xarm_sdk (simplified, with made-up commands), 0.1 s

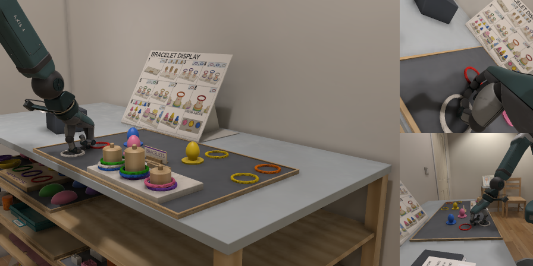R 307 402 804, 0 0 -100, 55 84 0, 0, tips 18 37 106, 19 54 107, 6 43 69. Base. Camera 551 -781 1135, 7 97 -23, 100 -7 0
arm.set_servo_cartesian([306.9, 402.5, 803.6, -180.0, 0.0, 146.6])
arm.set_gripper_position(0)
arm.move_thumb(18.0, 36.7, 105.5)
arm.move_index(19.4, 54.4, 107.1)
arm.move_middle(6.5, 43.4, 69.2)
base.move(0.0, 0.0, 0.0)

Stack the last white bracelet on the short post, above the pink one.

arm.set_servo_cartesian([306.9, 402.6, 815.5, -180.0, 0.1, 146.6])
arm.move_thumb(18.4, 39.2, 104.3)
arm.move_index(19.4, 51.4, 106.0)
arm.move_middle(6.5, 43.4, 66.2)
